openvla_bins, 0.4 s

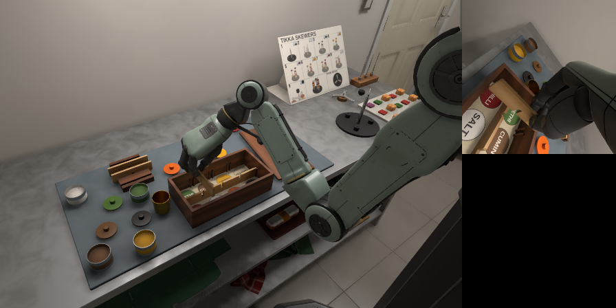R -95 41 853, -25 60 76, -83 28 -49, 1, tips 19 45 148, 30 65 150, 8 66 149, -14 52 67. Base. Camera 704, 5 -77 -64

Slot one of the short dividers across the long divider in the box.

127 138 137 132 126 130 0 128 128 128 128 128 128 128 128 128 128 128 128 128 128 128
